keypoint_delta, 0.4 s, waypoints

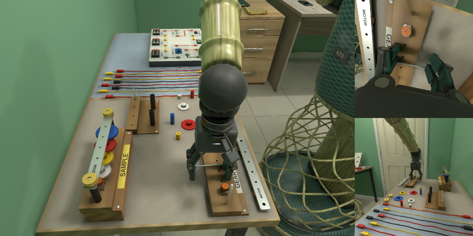R 81 462 352, 0 100 0, -100 0 0, 72. Camera 499, 0 65 76, 100 -1 0

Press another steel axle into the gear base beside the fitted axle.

R500502500510500499490500500
